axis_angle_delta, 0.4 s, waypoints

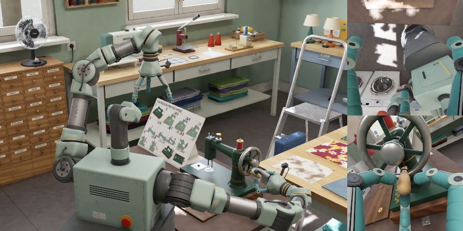R 573 -390 167, 52 85 0, 47 -29 -83, 32, tips 0 -24 132, 21 12 133, -21 12 133. L 373 26 552, 0 0 -100, 0 -100 0, 142, tips 0 82 147, 71 -41 147, -71 -41 147. Base. Camera -1244 -654 1150, 88 32 -36, 34 -94 0

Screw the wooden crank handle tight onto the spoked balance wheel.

right position: 0.0 0.0 0.0; rotation: 0.69 0.72 0.00 0.2; gripper: 1.8; thumb: 0.0 0.7 0.0; index: -0.7 -0.4 -0.1; middle: 0.7 -0.4 0.0
base: 0.0 0.0 0.0
